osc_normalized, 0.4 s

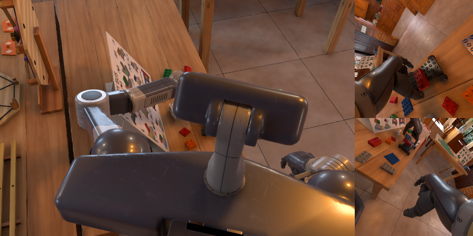R 363 -200 113, 0 0 -100, 87 49 0, 54, tips 15 0 125, 15 94 125, 6 43 75, -10 40 66, -22 39 60. L 612 108 77, 22 13 -97, -50 86 1, 55, tips 15 1 124, 15 -94 125, 6 -43 74, -10 -40 66, -21 -39 59. Base. Camera -304 0 1129, 62 15 -77, 23 -97 0

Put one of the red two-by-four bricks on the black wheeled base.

[0.000, 0.000, 0.000, 0.000, 0.000, 0.000, -0.13, 0.000, 0.000, 0.000, 0.000, 0.000, 0.000, 0.000, 0.000, 0.000, 0.000, 0.000, 0.000, 0.000, 0.000, 0.000, -0.007, 0.009, -0.118, -0.010, -0.015, 0.000, 0.48, 0.000, -0.110, 0.001, 0.000, 0.102, 0.001, 0.000, 0.000, 0.000, 0.000, 0.000, 0.000, 0.000, 0.000, 0.000, 0.000, 0.000, 0.000]
